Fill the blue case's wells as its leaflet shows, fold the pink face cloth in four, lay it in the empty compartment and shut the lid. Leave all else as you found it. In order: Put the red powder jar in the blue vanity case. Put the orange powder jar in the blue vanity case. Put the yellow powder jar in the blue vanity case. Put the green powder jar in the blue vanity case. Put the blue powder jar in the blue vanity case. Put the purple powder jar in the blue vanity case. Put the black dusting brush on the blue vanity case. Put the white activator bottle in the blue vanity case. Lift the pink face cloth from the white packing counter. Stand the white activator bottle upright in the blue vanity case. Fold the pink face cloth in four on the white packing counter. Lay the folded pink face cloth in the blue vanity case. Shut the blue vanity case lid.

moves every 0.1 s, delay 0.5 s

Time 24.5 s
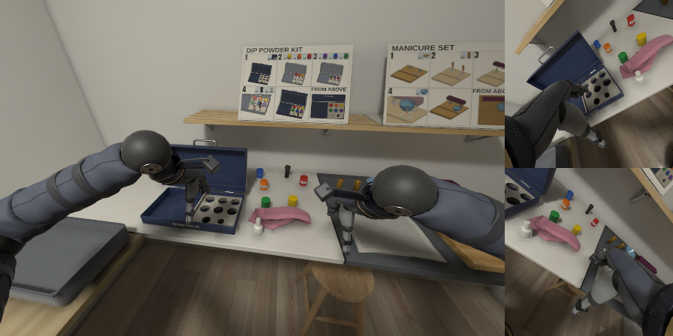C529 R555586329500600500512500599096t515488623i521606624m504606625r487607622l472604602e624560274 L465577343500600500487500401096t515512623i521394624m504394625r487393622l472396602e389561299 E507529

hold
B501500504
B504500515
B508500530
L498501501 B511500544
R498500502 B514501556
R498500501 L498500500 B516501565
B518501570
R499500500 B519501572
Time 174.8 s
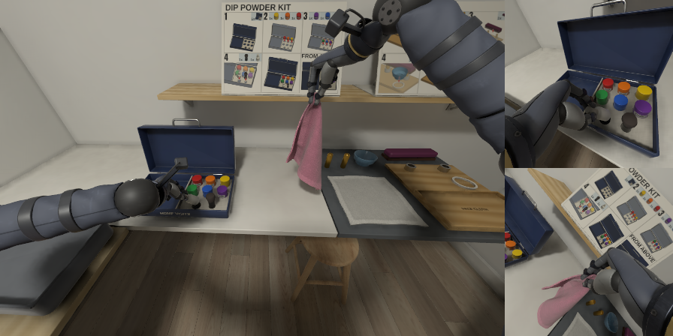C536 R543532375493599516462483591000t512540625i523548624m507552627r490543556l478542551e606533300 L446600350528590534565508425008t515464624i524442625m507439625r491459557l479460552e377557275 E496536

L507497506490503512500
L507499506490503512500
L507501506490503512500
L507501506490503511500
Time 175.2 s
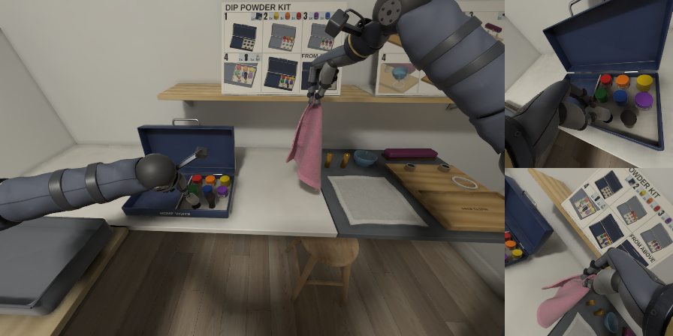C536 R543532375493599516462483591000t512540625i523548624m507552627r490543556l478542551e606533300 L448598353510599513559505419008t515464624i524442625m506440625r490458556l478458551e387550287 E496536

L506500505492502509500
L505500503495502507500
L502500501498501504500
hold
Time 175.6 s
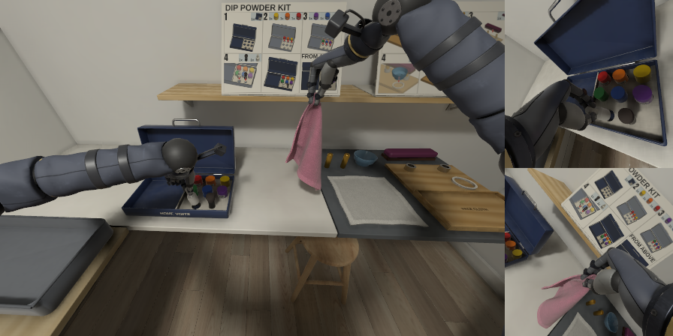C536 R543532375493599516462483591000t512540625i523548624m507552627r490543556l478542551e606533300 L450597355493600498555502416008t515463624i524442625m506440625r490458556l478458551e397546295 E496536

hold
hold
hold
hold
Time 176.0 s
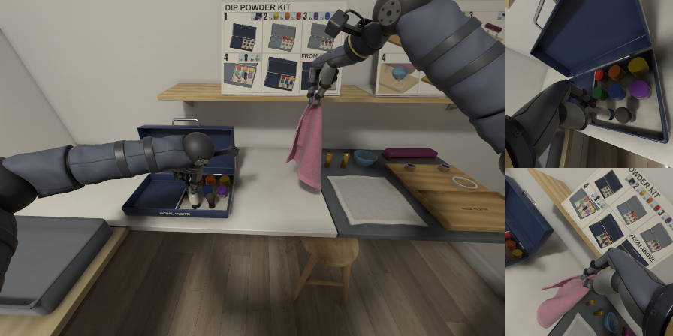C536 R543532375493599516462483591000t512540625i523548624m507552627r490543556l478542551e606533300 L452598356482598489552500415008t515463624i524442625m506440625r490458556l478458551e403544299 E496536

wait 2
L501502499502500501500
L502503499504500502500
L502504498505500503500
L502505498505500503500
L502507499
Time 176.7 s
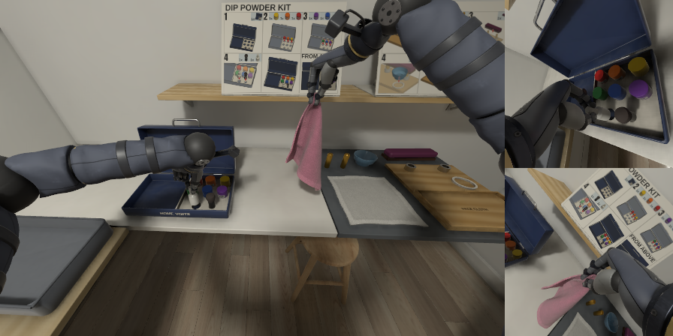C536 R543532375493599516462483591000t512540625i523548624m507552627r490543556l478542551e606533300 L452598356482598490552500415008t515463624i524442625m506440625r490458556l478458551e403544299 E496536

L501508500501500501500
L500509500
L500510499
L500510499e499503500
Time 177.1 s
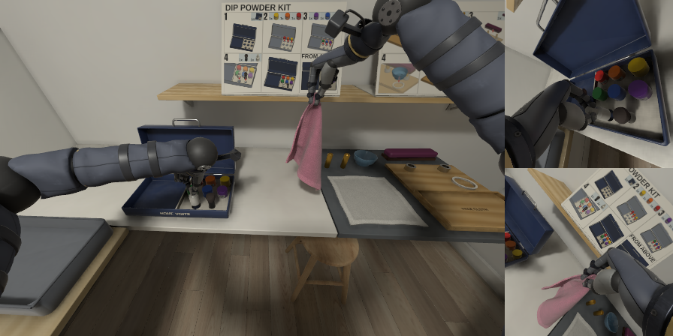C536 R543532375493599516462483591000t512540625i523548624m507552627r490543556l478542551e606533300 L452599356480598494552506415008t515463624i524442625m506440625r490458556l478458551e404545300 E496536

L500509500t502488496i499507498m500507497r500499500e500500500
L500505500t501496499i500502499m500502499
Lt500501500i500499500m500499500r500501500
Lt500502500i500498500m500498500r500501500
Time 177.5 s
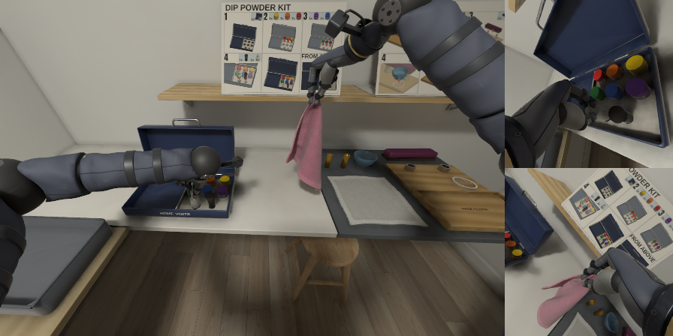C536 R543532375493599516462483591000t512540625i523548624m507552627r490543556l478542551e606533300 L453603356478597497552509415008t515463624i524442625m506440625r490458556l478458551e404547300 E496536

Lt500503500i499497500m500497500
Lt500504500i500496500m500496500
Lt500511500i500489500m500490500r500500503l500502504
L500500500r500501503l500501503
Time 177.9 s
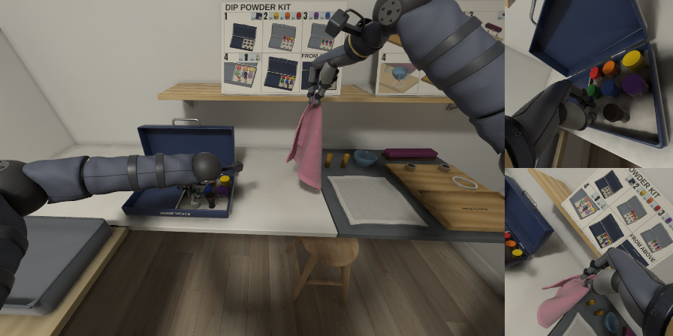C536 R543532375493599516462483591000t512540625i523548624m507552627r490543556l478542551e606532300 L453606355478597497552509415009t516465624i524442625m506439625r490457556l478458551e405547301 E496536

Lm500496500r500501507l501502505
Ll500500503
Ll500500503
Lr500500502l500500502
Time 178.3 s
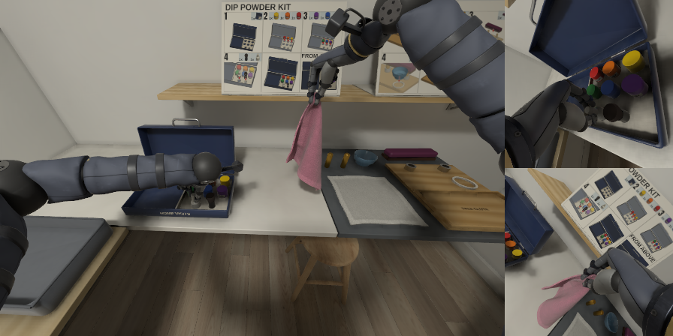C536 R543532375493599516462483591000t512540625i523548624m507552627r490543556l478542551e606532300 L453606355478597497552509415016t515468624i524439625m506436625r490458556l478458551e405547301 E496536

Lr500500502
hold
Ll501500501
Lr500500501
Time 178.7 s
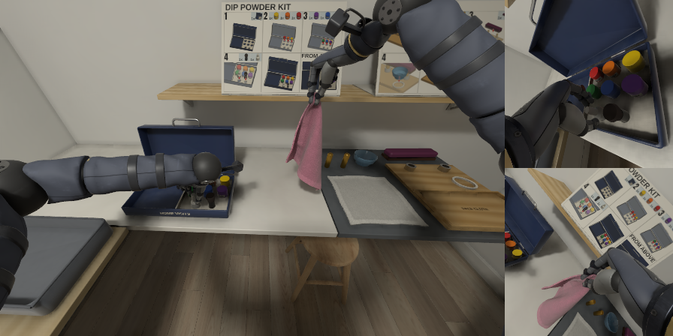C536 R543532375493599516462483591000t512540625i523548624m507552627r490543556l478542551e606532300 L453606355478597497552509415033t515477624i524429625m506429625r490459563l478460557e405547301 E496536

hold
Ll500501501
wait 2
L500490500
L501479500501501499500
L505473500502503497500
L510473500503506494500
L515478502504509490500
L518484503504510488500t500499500i500501500
